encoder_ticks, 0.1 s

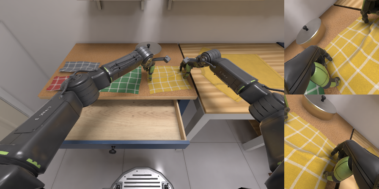R joints 67 37 -63 63 -117 50 -165, 683 -260 818, 7 9 -99, 98 16 8, 34, tips 15 14 124, 15 81 125, 6 43 74, -10 40 66, -21 39 60. L joints 76 -1 -78 47 50 -58 44, 660 -60 823, -2 -8 -100, -98 18 1, 35, tips 15 -12 124, 15 -81 125, 6 -43 74, -10 -40 66, -21 -39 60. Torso joints 342. Base. Head 0 50. Camera 101 -2 1306, 64 0 -77, 0 -100 0
2805,2468,1328,2759,712,2615,172,34,15,14,124,15,81,125,6,43,74,-10,40,66,-21,39,60,2912,2034,1164,2588,2620,1385,2553,35,15,-12,124,15,-81,125,6,-43,74,-10,-40,66,-21,-39,60,342,0,0,2048,2047,2618

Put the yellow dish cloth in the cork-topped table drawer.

2797,2483,1326,2788,703,2616,191,35,15,13,124,15,81,125,6,43,74,-10,40,65,-21,39,60,2912,2034,1164,2589,2619,1385,2553,35,15,-12,124,15,-81,125,6,-43,75,-10,-40,66,-21,-39,60,342,0,0,2048,2045,2618
